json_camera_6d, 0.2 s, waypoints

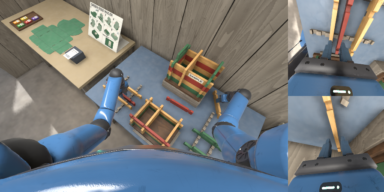R 556 35 948, 2 18 98, -100 -7 4, 33. L -146 -7 930, 5 51 86, 63 -68 37, 27. Base. Head 0 62. Camera 927, 0 -47 -88
{"right": {"position": [0.556, 0.035, 0.948], "rotation": [-0.074, 0.982, -0.176, -0.997, -0.069, 0.035], "gripper": 0.033}, "left": {"position": [-0.146, -0.007, 0.930], "rotation": [-0.774, -0.526, 0.353, 0.632, -0.683, 0.366], "gripper": 0.027}, "base": [0.000, 0.000, 0.000], "head": [0.001, 1.082]}

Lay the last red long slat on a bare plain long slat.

{"right": {"position": [0.556, 0.035, 0.948], "rotation": [-0.074, 0.982, -0.176, -0.997, -0.069, 0.035], "gripper": 0.033}, "left": {"position": [-0.172, -0.031, 0.965], "rotation": [-0.772, -0.554, 0.311, 0.636, -0.680, 0.366], "gripper": 0.027}, "base": [0.000, 0.000, 0.000], "head": [0.001, 1.082]}
